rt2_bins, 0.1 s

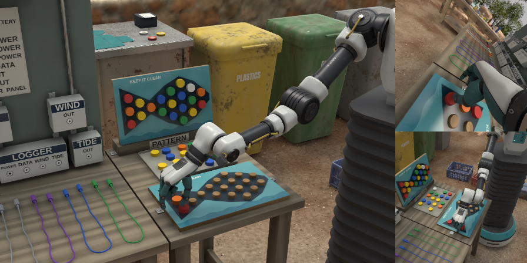R 680 -370 48, 13 -4 -99, 94 -33 14, 27, tips 14 18 124, 15 77 126, 7 43 74, -10 41 65, -22 39 59. Base. Camera 1484 490 850, -65 -62 -44, -69 72 1

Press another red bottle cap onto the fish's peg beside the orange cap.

0 129 127 141 128 128 128 182 128 128 128 128 128 128 128 128 128 128 128 128 128 128 128 128 128 128
